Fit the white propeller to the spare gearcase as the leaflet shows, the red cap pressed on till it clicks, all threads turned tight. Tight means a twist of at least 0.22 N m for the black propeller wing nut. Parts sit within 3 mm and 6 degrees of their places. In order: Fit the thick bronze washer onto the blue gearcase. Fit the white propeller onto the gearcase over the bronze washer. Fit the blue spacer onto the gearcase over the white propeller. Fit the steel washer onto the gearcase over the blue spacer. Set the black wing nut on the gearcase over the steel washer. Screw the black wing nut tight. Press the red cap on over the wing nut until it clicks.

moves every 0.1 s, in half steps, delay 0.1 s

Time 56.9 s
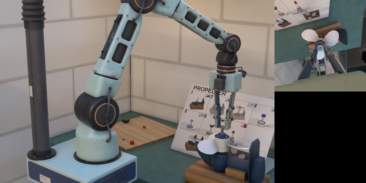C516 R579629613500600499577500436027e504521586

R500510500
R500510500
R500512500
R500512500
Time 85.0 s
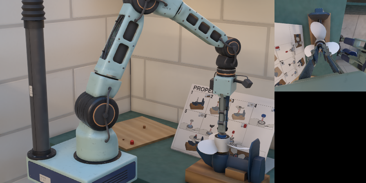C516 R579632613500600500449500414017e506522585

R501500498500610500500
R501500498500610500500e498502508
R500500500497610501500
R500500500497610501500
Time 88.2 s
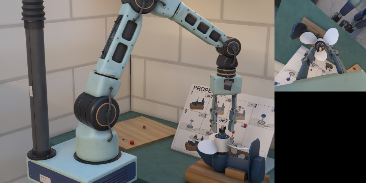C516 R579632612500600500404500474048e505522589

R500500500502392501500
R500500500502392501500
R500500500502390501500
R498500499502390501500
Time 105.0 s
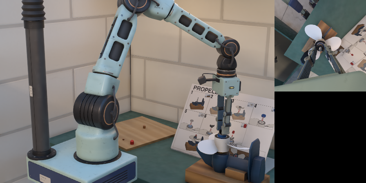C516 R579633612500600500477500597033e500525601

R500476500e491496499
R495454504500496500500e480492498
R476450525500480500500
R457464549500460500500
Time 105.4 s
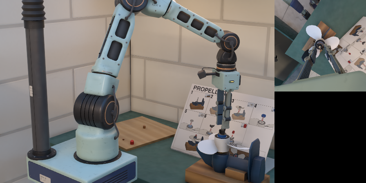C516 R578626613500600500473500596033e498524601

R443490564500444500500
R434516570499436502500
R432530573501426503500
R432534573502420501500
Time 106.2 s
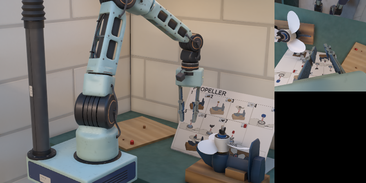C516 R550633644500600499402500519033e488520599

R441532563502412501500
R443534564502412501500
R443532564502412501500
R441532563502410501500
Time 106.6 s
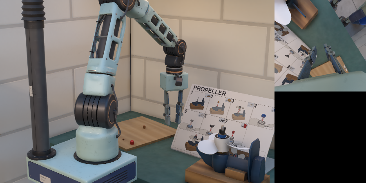C516 R537641658500600500412500453033e487522603

R442532565502410501500
R439534566502410501500
R438536568502412501500
R437536569502414501500
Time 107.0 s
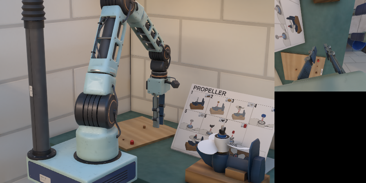C516 R524648672500600500462500407033e487526611

R436538571500416500500
R436538571500422500500
R435542568502430501500
R440544564502440501500
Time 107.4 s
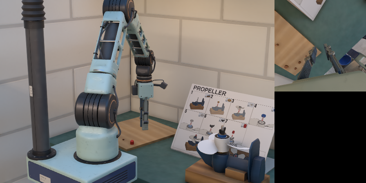C516 R509657688500600499523499403033e488533621

R451544554502452501500
R463540541502466501500
R478532524502482501500
R488526512
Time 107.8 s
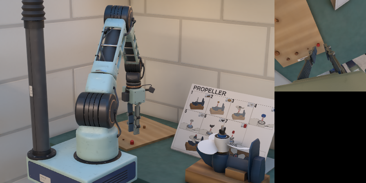C516 R499666699500600499554499416033e487541631

hold
hold
hold
hold
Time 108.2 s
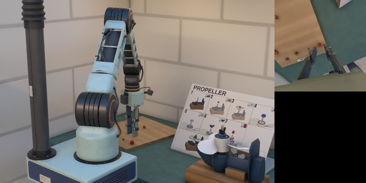C516 R499668700500600500554500416033e487543633

R500502500
hold
hold
hold
R501514503
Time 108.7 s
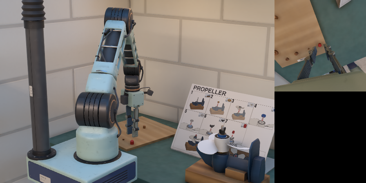C516 R499669700500600500554500416033e487543633

R500528504
R498536503501498498500
R499536502
R500528500
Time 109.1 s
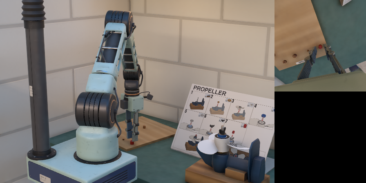C516 R498675700500600500555500416033e487546635

R500520500
R498510499
hold
R500500500
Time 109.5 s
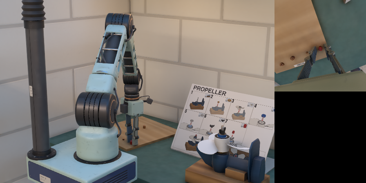C516 R498678700500600500555500416033e487548637

hold
R500500500500500500476
hold
hold
hold
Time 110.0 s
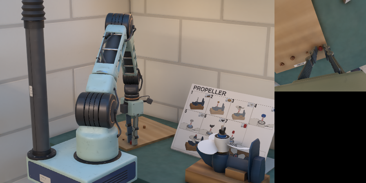C516 R498678700500600500555500416021e487548637

hold
hold
hold
hold
R500478500
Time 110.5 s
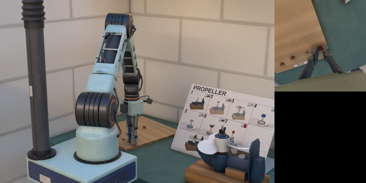C516 R498678700500600500555500416016e487548637

R502452497
R515432483
R531424468499500502500
R546430451
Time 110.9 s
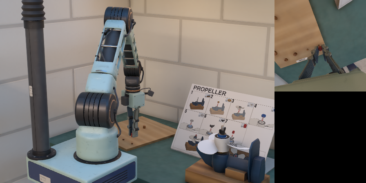C516 R501667698501600501555500417016e487543632

R556442438
R562452432
R565458432
R564460429
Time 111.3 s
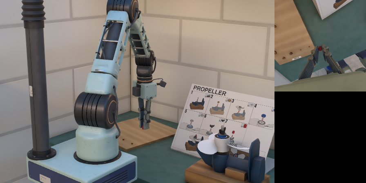C516 R513654684500600501555501417016e491532619

R565460427
R564462429
R566462430
R566462430
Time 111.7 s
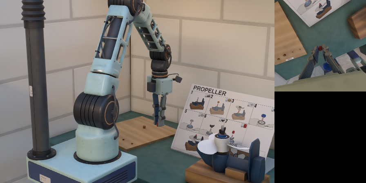C516 R528646668500600501555501417016e494525606

R567462428
R567460428
R564460429
R564462429
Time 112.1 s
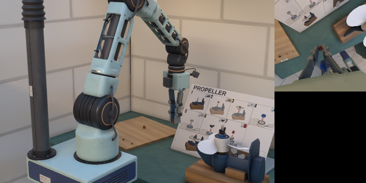C516 R543637652500600501555500417016e495521596

R566462430500502500500
R566462430
R566462430
R567462428
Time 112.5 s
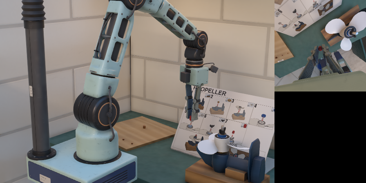C516 R557628637500600501555501416016e495519588

R567464428
R566468430
R562476432
R554490442
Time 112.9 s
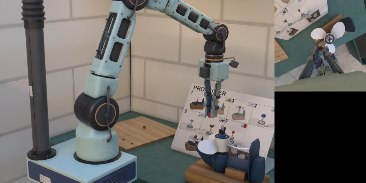C516 R572621621500600501554501416016e498519584

R541508455
R523520477
R509522494
R500514500
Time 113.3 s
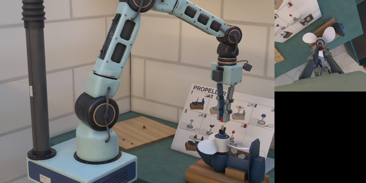C516 R580623612500600500554500416016e503520583

hold
hold
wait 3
R500502500
R499508502
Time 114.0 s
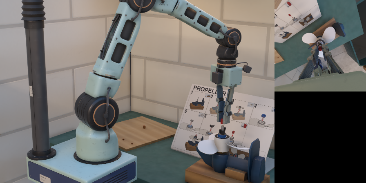C516 R579624613500600500554500416016e503520584

R499510502
R499510502
R500510500
R500512500
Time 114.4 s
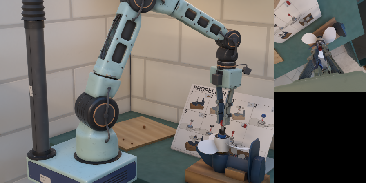C516 R579626613500600500554500416016e504520584

R500512500
R500512500
R500510500
R500514500
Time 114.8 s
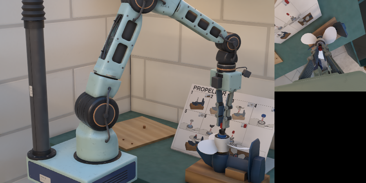C516 R579628613500600500554500416016e504521585

R500518500
hold
R499516502
hold
hold
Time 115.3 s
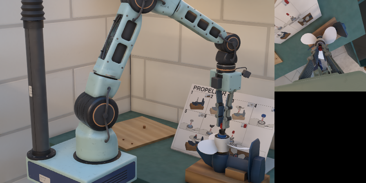C516 R579628613501600500554500416016e505521585

R499512502
R499506502
R499500502
R499496502
hold
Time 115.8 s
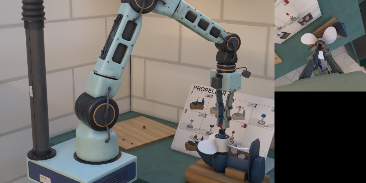C516 R579628613500600500554500416016e504521585

hold
R500500500500500500500
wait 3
R500500500500500500525
hold
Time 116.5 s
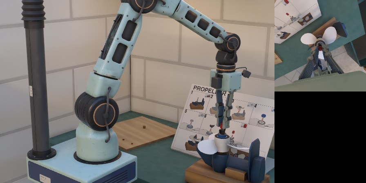C516 R579628613501600500554499416016e504521585

hold
hold
hold
hold
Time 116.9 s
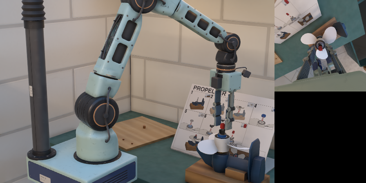C516 R579628613501600500555499416041e504521585

R500490500
R499466502501500503500
R497442501
R490424497
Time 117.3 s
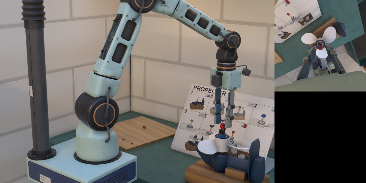C516 R579625613500600500554500416041e504520584

R482422491
R472432488
R469448486
R474468489
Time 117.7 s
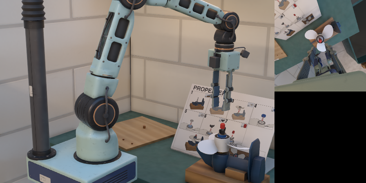C516 R575609611500600500555500416041e496517580

R484482492
R490494497
hold
hold
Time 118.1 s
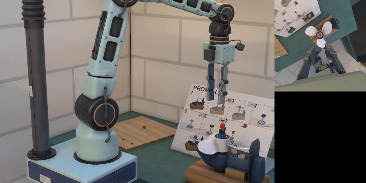C516 R571604609500600500554500416041e491516577

hold
hold
hold
hold
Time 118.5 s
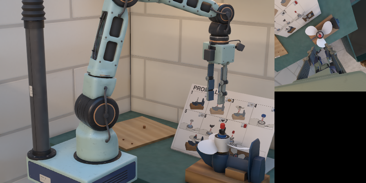C516 R571604609500600500554500416041e491516577

hold
hold
hold
hold
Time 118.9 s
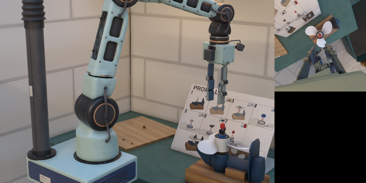C516 R571604609500600500554500416041e492516577

hold
